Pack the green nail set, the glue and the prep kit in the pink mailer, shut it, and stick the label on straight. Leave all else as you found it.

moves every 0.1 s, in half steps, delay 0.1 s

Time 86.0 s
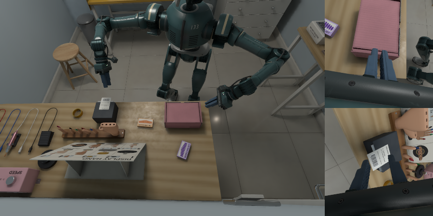C560 R411689390504580440494440420036e399660494 L552693355431572499506507600003e642663407

R456542505492498511500 L523506494503490495500
R478524502495500507500 L513504496
R492508501
hold
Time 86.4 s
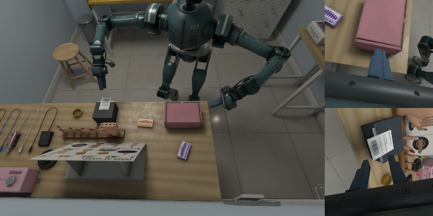C560 R403696391499576436498436424036e399662500 L556694354433574497501505600000e644663409

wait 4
L498498502
hold
hold
hold
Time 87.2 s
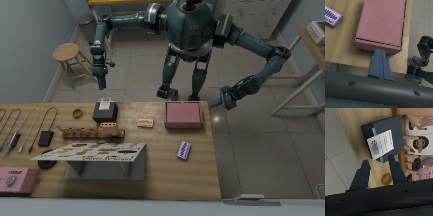C560 R403696391498577436498436424036e399662500 L556694354433574497501505600000e644662409

R504524485500498500500e500502486
R506548473e500506476
R507556466
R505550469
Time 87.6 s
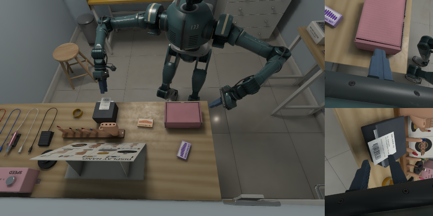C560 R404703387499577436499436423036e399663498 L556694354433574497501505600000e644662409

R501542469500498500500
R500532474500498500492
R500518486
R501502496500500500482
